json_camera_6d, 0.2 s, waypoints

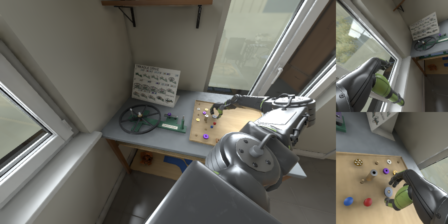R 355 23 842, 3 74 67, -43 -60 68, 39, tips 15 20 124, 24 74 125, 6 74 125, -10 40 66, -21 39 60. L -319 194 -41, -10 56 82, 35 79 -49, 96, tips 15 12 123, 21 -106 124, 4 -106 125, -13 -107 122, -28 -104 102. Base. Head -48 42. Camera 617, 0 -74 -67
{"right": {"position": [0.355, 0.023, 0.842], "rotation": [-0.903, 0.307, -0.301, -0.430, -0.598, 0.677], "gripper": 0.039, "thumb": [0.015, 0.020, 0.124], "index": [0.024, 0.074, 0.125], "middle": [0.006, 0.074, 0.125], "ring": [-0.010, 0.040, 0.066], "little": [-0.021, 0.039, 0.060]}, "left": {"position": [-0.319, 0.194, -0.041], "rotation": [0.929, -0.241, 0.280, 0.354, 0.794, -0.493], "gripper": 0.096, "thumb": [0.015, 0.012, 0.123], "index": [0.021, -0.106, 0.124], "middle": [0.004, -0.106, 0.125], "ring": [-0.013, -0.107, 0.122], "little": [-0.028, -0.104, 0.102]}, "base": [0.000, 0.000, 0.000], "head": [-0.836, 0.734]}

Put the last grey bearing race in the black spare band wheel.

{"right": {"position": [0.355, 0.032, 0.851], "rotation": [-0.899, 0.312, -0.308, -0.437, -0.595, 0.674], "gripper": 0.039, "thumb": [0.015, 0.019, 0.124], "index": [0.024, 0.074, 0.125], "middle": [0.006, 0.074, 0.125], "ring": [-0.010, 0.040, 0.067], "little": [-0.021, 0.039, 0.060]}, "left": {"position": [-0.319, 0.194, -0.041], "rotation": [0.929, -0.241, 0.279, 0.355, 0.794, -0.494], "gripper": 0.096, "thumb": [0.015, 0.012, 0.123], "index": [0.021, -0.106, 0.124], "middle": [0.004, -0.106, 0.125], "ring": [-0.013, -0.107, 0.122], "little": [-0.028, -0.104, 0.102]}, "base": [0.000, 0.000, 0.000], "head": [-0.836, 0.734]}
